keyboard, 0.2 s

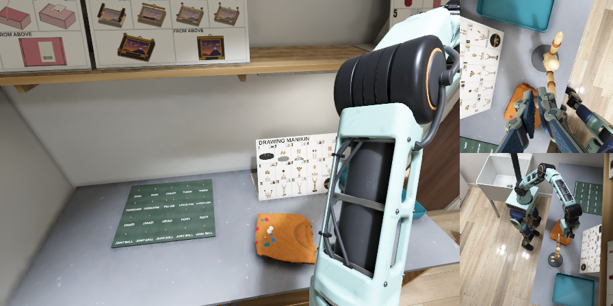R 465 325 474, 5 100 2, 60 -2 -80, 7. Base. Head 3 39. Camera 1589, 0 63 78, 100 0 0

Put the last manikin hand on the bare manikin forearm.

> d43 f9 w4 i1 e6 l1 x7
